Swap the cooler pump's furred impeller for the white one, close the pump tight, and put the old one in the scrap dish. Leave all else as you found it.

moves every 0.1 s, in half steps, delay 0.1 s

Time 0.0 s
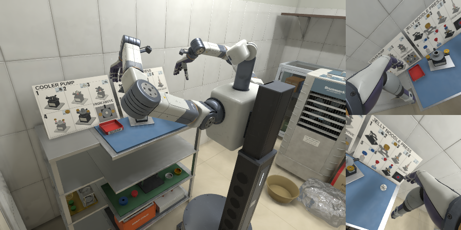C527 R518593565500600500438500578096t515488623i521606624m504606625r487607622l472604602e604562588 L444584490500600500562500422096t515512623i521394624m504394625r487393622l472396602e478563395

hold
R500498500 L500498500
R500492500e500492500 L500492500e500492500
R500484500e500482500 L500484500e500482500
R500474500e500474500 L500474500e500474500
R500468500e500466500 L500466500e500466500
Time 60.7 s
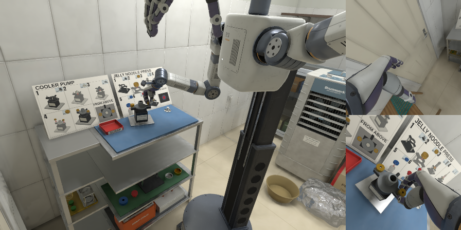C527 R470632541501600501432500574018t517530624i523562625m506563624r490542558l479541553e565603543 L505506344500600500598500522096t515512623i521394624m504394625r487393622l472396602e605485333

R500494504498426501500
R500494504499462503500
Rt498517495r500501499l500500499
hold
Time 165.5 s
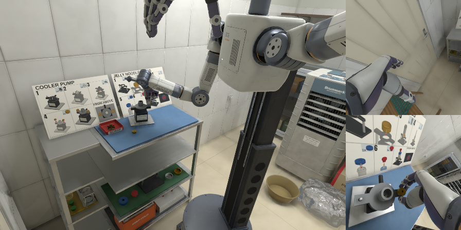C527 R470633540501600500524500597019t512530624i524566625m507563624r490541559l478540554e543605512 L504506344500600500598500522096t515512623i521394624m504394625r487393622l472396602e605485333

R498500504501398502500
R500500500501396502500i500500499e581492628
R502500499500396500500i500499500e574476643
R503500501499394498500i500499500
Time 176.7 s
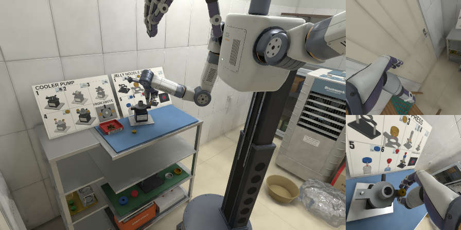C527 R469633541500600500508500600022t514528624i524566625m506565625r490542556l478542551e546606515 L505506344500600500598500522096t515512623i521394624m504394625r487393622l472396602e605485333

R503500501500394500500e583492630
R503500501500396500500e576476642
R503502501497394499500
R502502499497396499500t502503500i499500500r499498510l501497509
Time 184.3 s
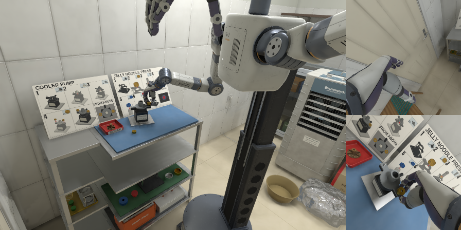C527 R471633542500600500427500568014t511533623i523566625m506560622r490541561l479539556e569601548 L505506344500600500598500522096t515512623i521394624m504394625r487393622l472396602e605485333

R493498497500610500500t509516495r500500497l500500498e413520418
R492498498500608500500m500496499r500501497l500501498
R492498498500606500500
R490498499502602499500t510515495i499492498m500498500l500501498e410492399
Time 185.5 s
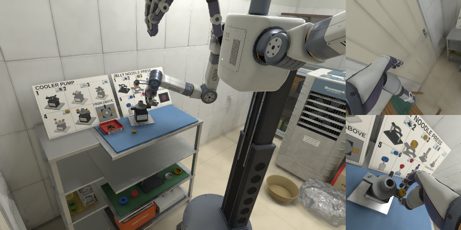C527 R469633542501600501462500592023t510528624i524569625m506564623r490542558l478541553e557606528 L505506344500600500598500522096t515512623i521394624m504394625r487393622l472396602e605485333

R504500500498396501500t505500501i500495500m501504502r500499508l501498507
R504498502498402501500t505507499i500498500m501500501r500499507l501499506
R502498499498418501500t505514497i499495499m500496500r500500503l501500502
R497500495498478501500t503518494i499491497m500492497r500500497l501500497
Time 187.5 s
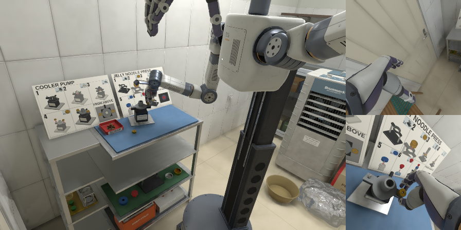C527 R469633542500600501462499592024t510527624i523568625m506565624r490541558l478540552e557606528 L505506344500600500598500522096t515512623i521394624m504394625r487393622l472396602e605485333

R503500498498398501500t505499501i500496500m500499501r500499509l501499507
R503498501498402501500t505502500i500501500m500501501r500499508
R500498500498420501500t504510498i500497499m500497499r500500505l501500504
R498500497498484501500t503517495i500492497m500494497r500501498l500501498
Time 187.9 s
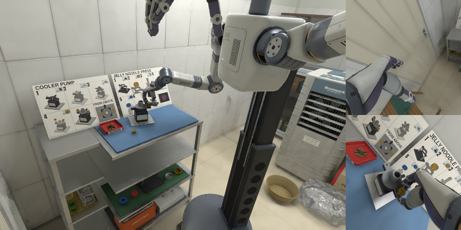C527 R470633542500600501411499546023t515528624i523568625m506565625r490540565l479539559e570599553 L505506344500600500598500521096t515512623i521394624m504394625r487393622l472396602e605485333

R497500492498550501500t502517495i500490497m500493497r500500497l501500497
R498500489498556501500t502517495i500490498r500500497l501500498
R496498490500528500500t504516495r500500497l501501498
Rt506515496i499491498m500495499l500500498
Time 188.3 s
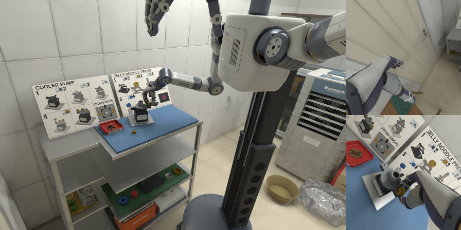C527 R470633542500600501421499561016t511533623i523567625m506561623r490540562l479540556e569601549 L505506344500600500598500522096t515512623i521394624m504394625r487393622l472396602e605485333

Ri499490497m500494498r500500497l500500498
Rt508516495i499489497m500493498r500501497l500500498
R496500493498514501500
R494500494498534501500e479514463
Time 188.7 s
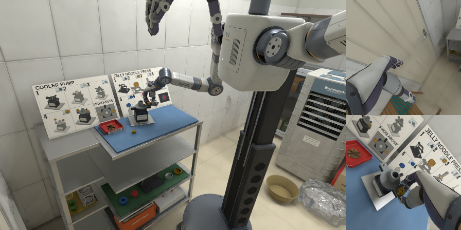C527 R470633542500600501422499562015t512532623i524566625m506560623r490541558l479540553e569601548 L505506345500600500598500522096t515512623i521394624m504394625r487393622l472396602e605485333

R494500494500550500500t508516495i498491498r500501498l500501498e467520445
R494500494500558500500e458522434
R494500494500560500500t509515495i498492498m499496498e453516445
R492500495500558500500t508514496r499501499l500501500e450508466
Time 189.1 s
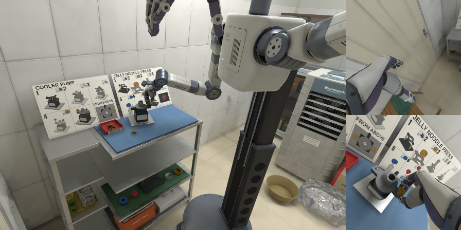C527 R471633542500600501446500584016t513532623i523565625m506560623r490542556l478541551e564604539 L505506344500600500598500522096t515512623i521394624m504394625r487393622l472396602e605485333

R492500498500558500500t508513497i499493498m500497499l500501500e447504465
R492500498500560500500t508512496
R492500498500548500500t508513496r500501500
R492500498500526500500t508512496i499495498m500498499
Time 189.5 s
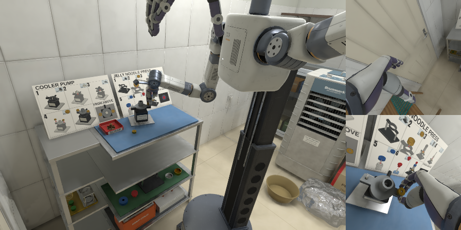C527 R470633542501600500482500598016t514531624i523565625m506560623r490543556l478542551e555606531 L505506344500600500598500522096t515512623i521394624m504394625r487393622l472396602e605485333

Rt508513496
Rt508515496i499493499m500497499
Rt507517495i499492498m500496498
R493500500501500502500t505513497i500494499m500497499
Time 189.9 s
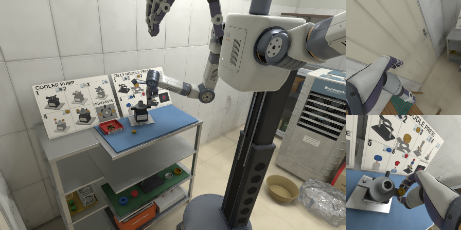C527 R470633541501600500487500599017t515531624i523565625m506560623r490543556l478542551e553606528 L505506344500600500598500522096t515512623i521394624m504394625r487393622l472396602e605485333

R491500501501480502500t502504499i500498499m500499500
R493500500500458500500t500499500i500501500m500501500
R494500502500442500500t500497500i500503500m500503500e540492560
R496500500498434501500
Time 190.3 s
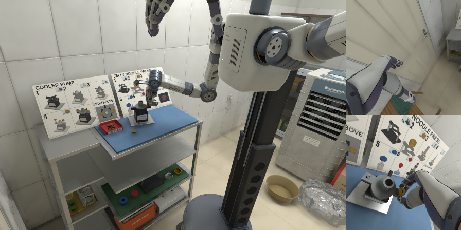C527 R470633542501600501468500595019t514529624i523566625m505561624r490543556l478542551e556606532 L505506344500600500598500522096t515512623i521394624m504394625r487393622l472396602e605485333

R497500499498432501500
R500500500500432500500i500498500e544472581
R503500501501430502500
R503500501498430501500t501501500i501495500m501503502r500497510l501497509
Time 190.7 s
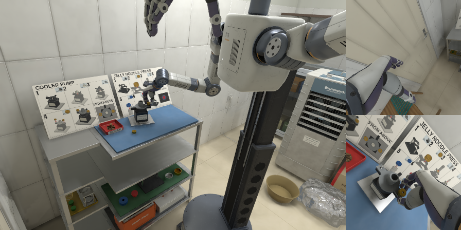C527 R469633542501600501428500569023t514527624i523567625m506564624r490543556l478542551e565602547 L505506344500600500598500522096t515512623i521394624m504394625r487393622l472396602e605485333

R500500500498434501500t501506499i500498499m501501501l501497508
R499500498498448501500t502512497i500496498m500497499r500499505l501499504
R498500494498502501500t502519494i500492497m500493497r500500497l500500498
R499500491498556501500r500500497l501500497e482540431
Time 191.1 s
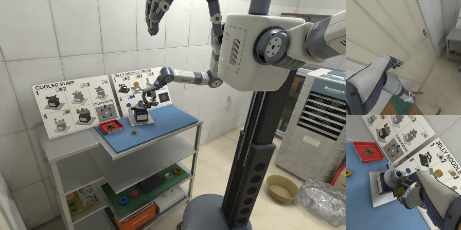C527 R470633543500600501407500536020t515530624i522568625m506563624r490541564l479540558e570593563 L505506345500600500598500522096t515512623i521394624m504394625r487393622l472396602e605485333

R496498490498558501500t502516495r500500497l501500498
R495498492500528500500t505515496i499491498m500497499r500500497l501501498
Rt507514496m500496499l500500498
Rt509514496r500501497l500500498
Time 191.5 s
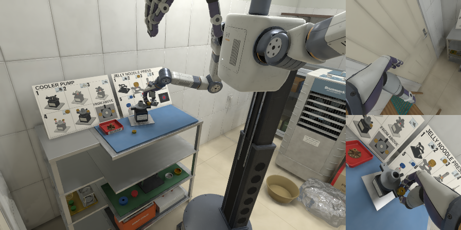C527 R470633542500600501421500561016t511533623i523566625m506561623r490540560l479540554e568599553 L505506344500600500598500522096t515512623i521394624m504394625r487393622l472396602e605485333

hold
R494498494498514501500t509515496r500501498l500501498
R494498494500536500500
R494500494500552500500
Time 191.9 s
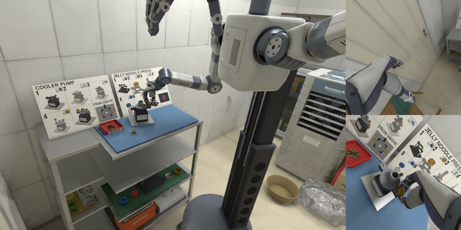C527 R470633542500600500424500565016t512532623i523566625m506560623r490541557l479540552e568599552 L505506344500600500598500522096t515512623i521394624m504394625r487393622l472396602e605485333

R494500494500558500500t509516495r500501499l500501499
R492500495500558500500
R492500495500558500500t509515495r499501499
R491500496501560502500e452512443
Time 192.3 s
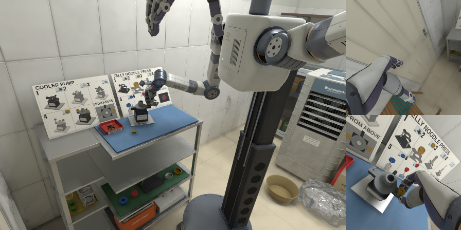C527 R471633542501600500453500589016t513532624i523566625m506560623r490542556l478541551e562604539 L505506344500600500598500522096t515512623i521394624m504394625r487393622l472396602e605485333

R491500496501560502500
R489498498501548502500
Rt510515495r500501500
R490498499500508500500
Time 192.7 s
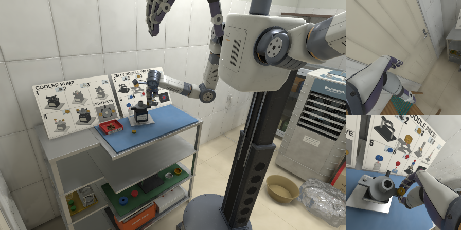C527 R471633541501600500486500599016t513532624i523565625m506560623r490542556l478542551e554606529 L505506344500600500598500522096t515512623i521394624m504394625r487393622l472396602e605485333

Rt511516495
hold
R490500499501498502500t508513496i499494498
R490500499501480502500t502504499i500498500m500499500
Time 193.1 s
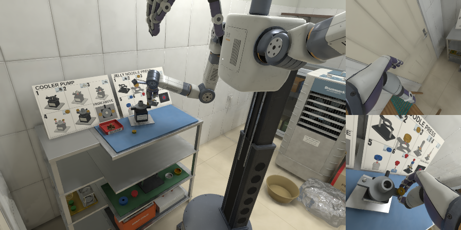C527 R471633541501600500487500599016t514532624i523566625m506560623r490543556l478542551e553606528 L505506344500600500598500522096t515512623i521394624m504394625r487393622l472396602e605485333

R491498501501460502500t499499500i500501500m500501500
R491500501499442503500t499497500i500503500m500504500
R493500500498434501500e544484569
R497500499500432500500t501499500i500501500
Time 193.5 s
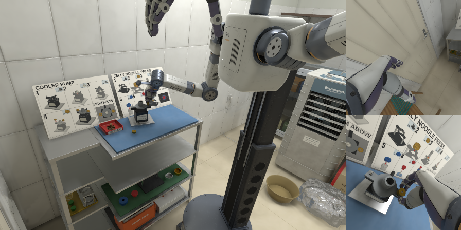C527 R470633542500600500457500590022t512528624i523568625m506563623r490543556l478542551e558605535 L505506344500600500598500522096t515512623i521394624m504394625r487393622l472396602e605485333

R502500499500432500500i500498500
R503500501500432500500t501501500i500498500
R503498501498430501500t502503500i501496500m500504502r500497510l501498509e533458590
R501498502498432501500t502501500i501499500
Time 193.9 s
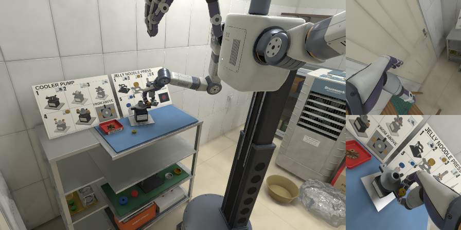C527 R470633542501600501419500559023t513527624i522567625m506564623r490543556l478541551e567600550 L505506344500600500598500522096t515512623i521394624m504394625r487393622l472396602e605485333

R501500497498448501500t502507499i501497500m500500501r500498507l501499506
R498500494498504501500t501513496i500494498m500494498r500501499l500500499
R498502489498558501500t502518495i500491498m500491497r500500497
R498500489498558501500t502517495r500500497l501500497
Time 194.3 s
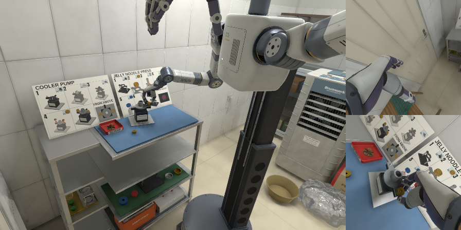C527 R470633543500600501411500545019t514531624i523567625m506563624r490541564l479540558e570594562 L505506345500600500598500522096t515512623i521394624m504394625r487393622l472396602e605485333

R496498493500528500500t505516495i500491497r500500497
Ri499489497m500495498l501501498
R496500498t508515495m500494498r500500497l500500498
Rr500501497l500500498
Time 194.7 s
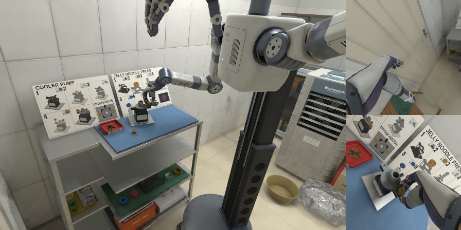C527 R470633542500600501421500561016t511532623i523566625m506561623r490540561l479540555e568600552 L505506344500600500598500522096t515512623i521394624m504394625r487393622l472396602e605485333

R497498495500504500500t508516495i499491497l500500498
R495500496500520500500e487508480
R495500496500542500500r500501498l500501498
R495500496500554500500
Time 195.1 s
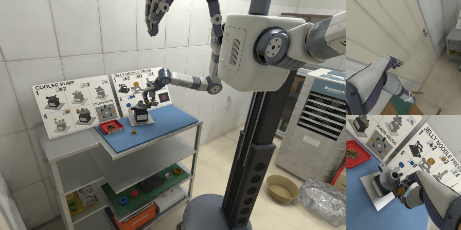C527 R470633542500600501426500567016t512532623i524565625m506561623r490541558l479540553e568600551 L505506344500600500598500522096t515512623i521394624m504394625r487393622l472396602e605485333

R495500496500558500500
R493500497500558500500t509517495r500501499l500501499
R493500497500560500500e453516440
R492498498501560502500
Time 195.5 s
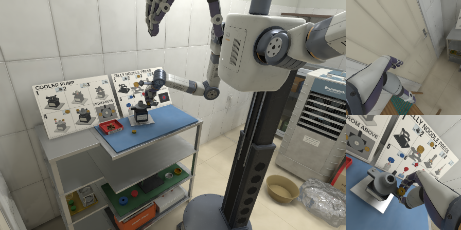C527 R470633542501600500457500590016t512532624i524565625m506560623r490542556l478541551e561605538 L505506344500600500598500522096t515512623i521394624m504394625r487393622l472396602e605485333

R492500498501556502500
R492500498500538500500
hold
Rt510517495m499497499
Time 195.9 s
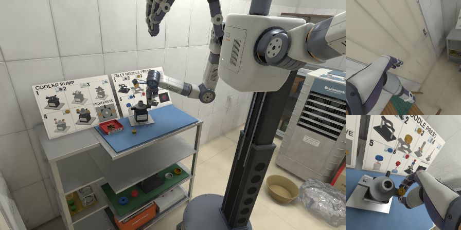C527 R470633541501600500486500599016t513532624i523565625m506560623r490543556l478542551e554606528 L505506344500600500598500522096t515512623i521394624m504394625r487393622l472396602e605485333

R493498500501504502500
Rt510516495i499493499
hold
R491500501501492502500t505509498i499495499m500498499
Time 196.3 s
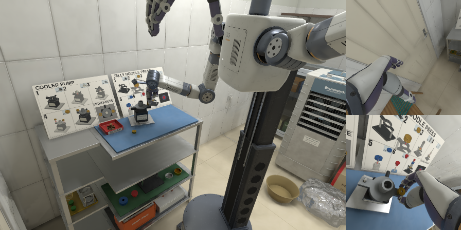C527 R470633541501600500487500599016t514531624i523565625m505560623r490543556l478542551e553606528 L505506344500600500598500522096t515512623i521394624m504394625r487393622l472396602e605485333

R492500503501472502500t500501500i500499499m500499500
R494500502500452500500t499498500i500502499m500502500
R496500500500438500500t499497499i500503499m500504500e543488565
R497500499500434500500i500503500
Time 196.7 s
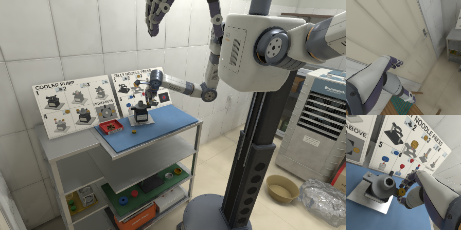C527 R470633542501600500463500593021t513528624i523566625m505562624r490543556l478542551e557606533 L505506344500600500598500522096t515512623i521394624m504394625r487393622l472396602e605485333

R500500500500432500500i500500501
R502500499498432501500i500498500
R503498501498430501500t501501500e539462587
R503500501498434501500t502503501i501496500m501499502r500498510l501497509
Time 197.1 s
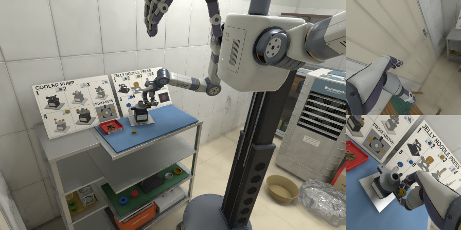C527 R470633542501600501424500565024t513527623i523567625m505564623r490543556l478542551e566601548 L505506344500600500598500522096t515512623i521394624m504394625r487393622l472396602e605485333

R500500500498436501500i501497501
R500502500500470500500t501499500i500502500m501503501
R500502500500532500500t501505499i499500500m500500499r500500501l500500501
R501502497500564500500t501512496i499496498m500496497r500500497l500500498e481544422
